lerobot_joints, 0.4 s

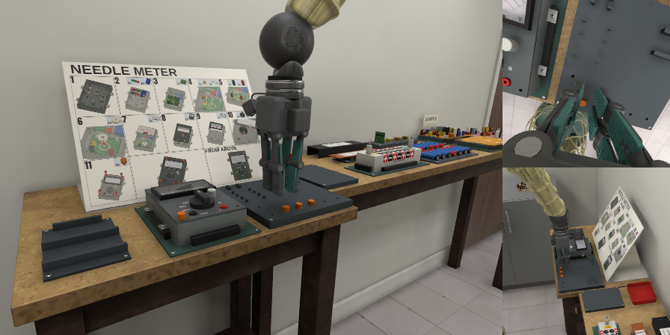R joints 149 25 13 129 -53 -36 64, 571 -235 50, 0 0 -100, -29 -96 0, 19. Torso joints 536. Camera 268 216 219, 61 -75 -26, -77 -64 2
{"j1.pos": 149.0, "j2.pos": 24.6, "j3.pos": 13.3, "j4.pos": 128.6, "j5.pos": -53.2, "j6.pos": -35.5, "j7.pos": 63.9, "grip.pos": 17, "t1.pos": 535.7}

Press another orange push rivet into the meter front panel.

{"j1.pos": 148.4, "j2.pos": 24.1, "j3.pos": 12.9, "j4.pos": 128.6, "j5.pos": -53.6, "j6.pos": -34.6, "j7.pos": 64.1, "grip.pos": 17, "t1.pos": 535.7}
